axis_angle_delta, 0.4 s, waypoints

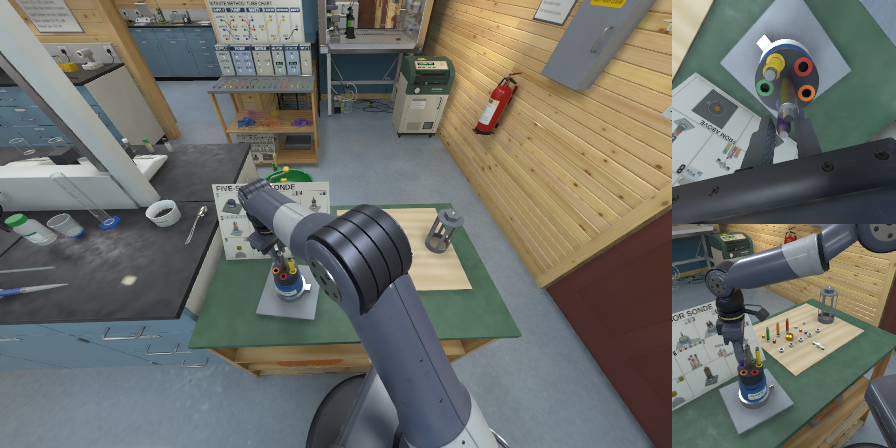R 233 553 209, 0 -1 -100, -100 -3 0, 23. Base. Head 33 49. Camera 6 198 774, 56 36 -75, 54 -84 0

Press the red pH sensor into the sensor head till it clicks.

position: 0.4 -0.4 5.3; rotation: 0.00 -0.01 1.00 1.5; gripper: 3.0
base: 0.0 0.0 0.0
head: -0.1 0.0
